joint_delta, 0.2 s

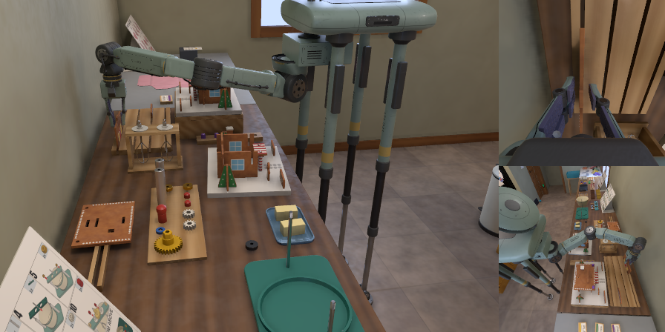R joints -27 106 93 63 75 95 -123, 861 -54 92, 1 1 -100, -100 5 -1, 24. Torso joints 602. Base. Camera 745 1558 678, -21 -87 -45, -97 23 1

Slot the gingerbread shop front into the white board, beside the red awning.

R500500500500500500500476 B500500500
